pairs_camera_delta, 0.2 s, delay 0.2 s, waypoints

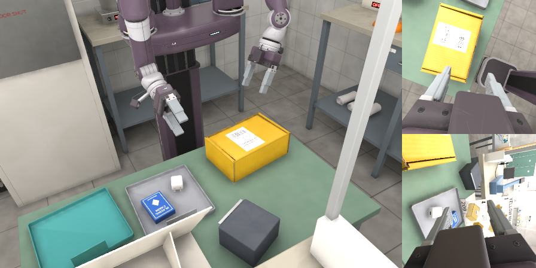R -63 -27 974, 51 80 -32, 20 -47 -86, 70. L 181 -162 1089, -29 91 30, -63 -41 66, 70. Base. Camera 1579, -7 -79 -61

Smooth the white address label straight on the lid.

R: position x=+0 y=+1 z=+0 rotation rx=+0.1 ry=-0.3 rz=-0.6 | L: position x=+4 y=-6 z=+2 rotation rx=+0.4 ry=-0.3 rz=+0.1 | base forward=+0 left=+1 turn_left=+0.0
